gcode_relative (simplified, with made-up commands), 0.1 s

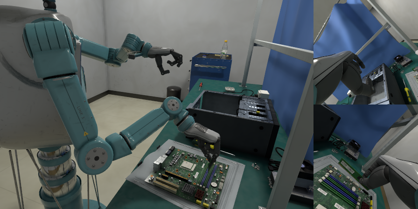R 502 -385 98, 19 -23 -95, 56 -77 30, 0, tips 17 39 124, 17 51 125, 6 45 62. L 509 -86 342, 46 -34 -82, -66 48 -57, 23, tips 17 -21 107, 17 -73 108, 6 -44 74. Camera 93 -790 495, 40 84 -36, 91 -42 3

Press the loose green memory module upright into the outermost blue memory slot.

T1 G91 G1 X0.3 Y-2.1 Z-8.2 A1.9 B1.6 C-1.1 S0.0
T2 G91 G1 X0.0 Y0.0 Z0.0 A0.0 B0.0 C0.0 S22.5
